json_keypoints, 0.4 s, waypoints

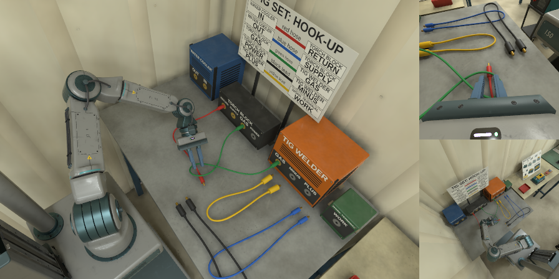R 448 26 909, -25 -71 -66, -95 33 1, 21. Base. Camera 80 -389 1852, 42 41 -81, 75 -66 5
{"arm": {"points": [478.1, 111.8, 987.5, 467.4, 19.7, 908.6, 428.8, 33.0, 908.9]}, "base": [0.0, 0.0, 0.000]}

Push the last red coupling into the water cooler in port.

{"arm": {"points": [474.8, 114.1, 960.8, 465.0, 22.5, 881.3, 426.4, 35.6, 881.4]}, "base": [0.1, 0.0, 0.000]}
